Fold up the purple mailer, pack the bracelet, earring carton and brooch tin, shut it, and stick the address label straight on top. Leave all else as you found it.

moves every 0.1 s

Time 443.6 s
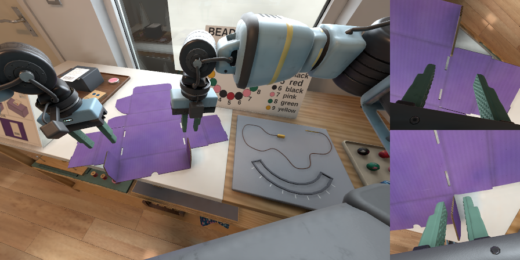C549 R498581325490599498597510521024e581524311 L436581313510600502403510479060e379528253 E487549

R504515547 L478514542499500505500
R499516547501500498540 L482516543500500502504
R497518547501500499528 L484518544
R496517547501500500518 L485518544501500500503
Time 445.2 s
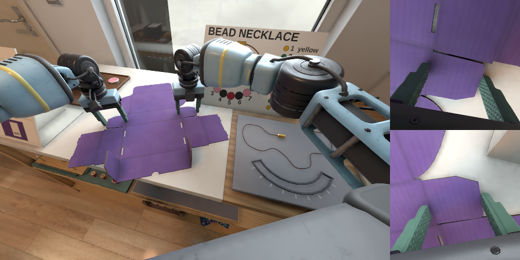C549 R494598362494600499598506520070e556539313 L424598349506600502402506479069e401539274 E487549

R494486498 L506487501
R491483498 L509484501
R486480497 L514479503e507488504
R480477495500499502487 L519477504500501498488e511485506
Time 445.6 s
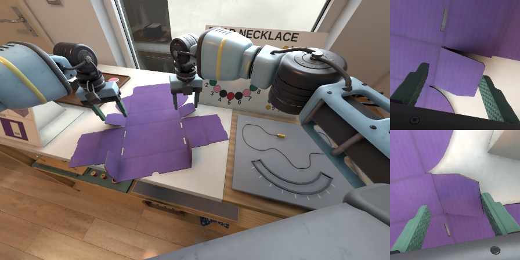C549 R492592362495600499598505520070e554535313 L426592349505600501402505479070e402536274 E487549

R475480494499499505500 L524480505501501495500e510489506
R474488494498499510469 L526488506502501491469e505499503
R473499494496499515500 L527499506502501484500
R477510495495499519476 L523510505503501480476
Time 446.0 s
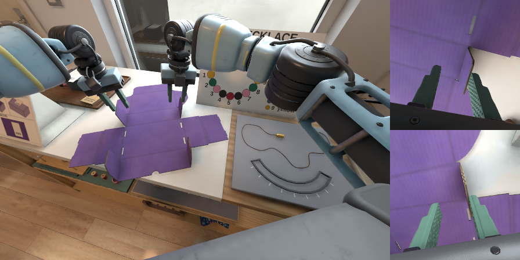C549 R482582361481598497596519521032e550532313 L435582352519598505404519479032e404533276 E487549

R482519496494500520500 L517520503503501479500
R485524496494500520500e525524504 L513525503502500479496
R488529497494500519500 L511529502502500480500
R485520498496500519500 L515518504504500481500
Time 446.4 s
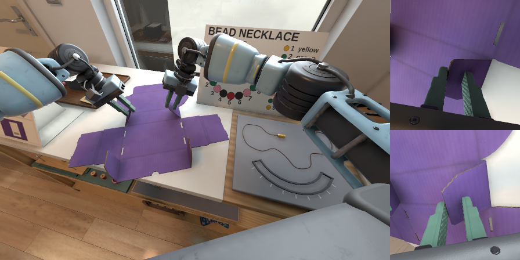C549 R476589358454588490586547518022e560541313 L442588352546588510414547482022e399542272 E487549

R488519497497500514500 L513520501503500486500
R490525497498500509500 L511526501501500491500
R496520500 L504522501
R499504501 L501505501
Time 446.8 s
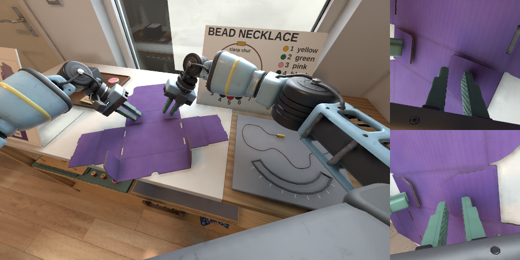C549 R473595358444582488580557517020e562549313 L445595353555582512419557482019e398550271 E487549

R503490501501500496500 L497490499499501504500
R508477502502500491500 L492477499498501509500
R513471504503500486500 L486471498497500514500
R517475503503500482504 L482475496496500517504
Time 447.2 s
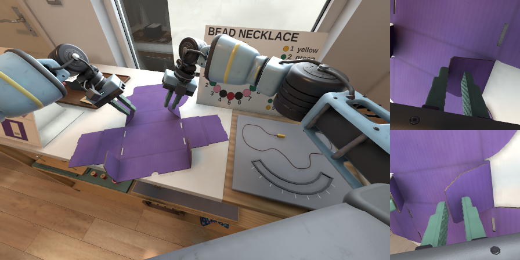C549 R477586359457590491588544519022e560541314 L441586352542590509412543481020e399543273 E487549

R520476505504500481500 L480476496496500519500
R520475505504500483500 L480475497497500518500
R513482503502500489500 L487482498498500511500
hold
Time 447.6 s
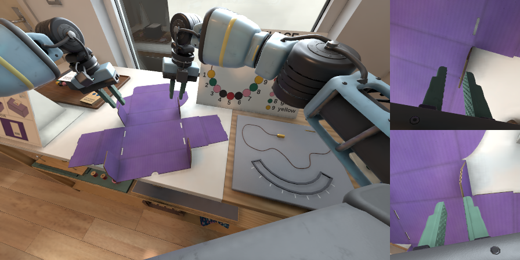C549 R484578360476597495595524520024e555531313 L435578351524597505405524480024e401533274 E487549

hold
hold
hold
hold
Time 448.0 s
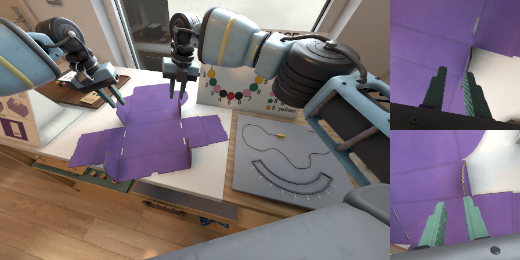C549 R484578360476597495595524520024e555531312 L435578351524597505405524480024e402533274 E487549

R522502495501500494521 L482502487499500506522
R543504491502500489536 L464504475498500511536e474490482
R551507487502500489500 L459506468498500511500e468491476
R548511483502500491522 L464511466498500509523e469500476
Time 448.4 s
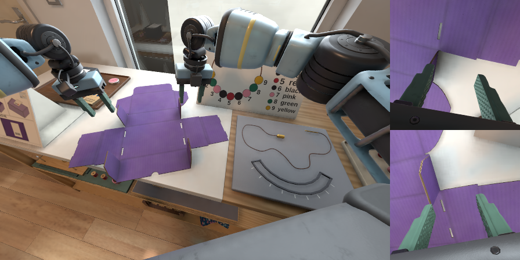C549 R500581356489599498597511521064e567529313 L421581341510599503403511480064e393530268 E487549

R544519479501500494500e546499497 L469519464498500506500e468505472
R538521477500500497504 L474521464499500502504e468507468
R535523475 L477523463
R533526475 L479526464
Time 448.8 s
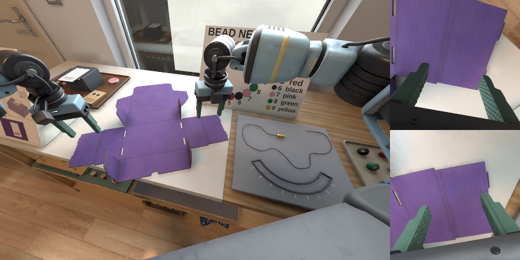C549 R516590346493600499598507521069e586530311 L410590325507600502402507479069e379533254 E487549

R526526481 L485526473
R516526487 L491526483
R507519494 L496518493
R500510498 L500510498
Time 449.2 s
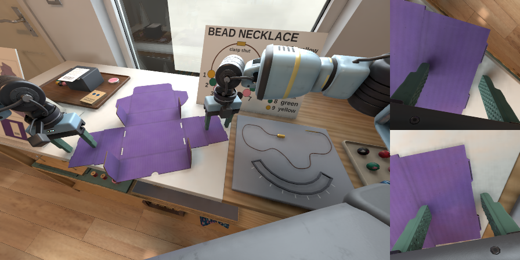C549 R522599342493600499598507521069e595535309 L407599318507600502402507479069e374538247 E487549

R495504499 L505503501
R492501499 L508500502
R491500498 L508500502
R491499498 L506498502
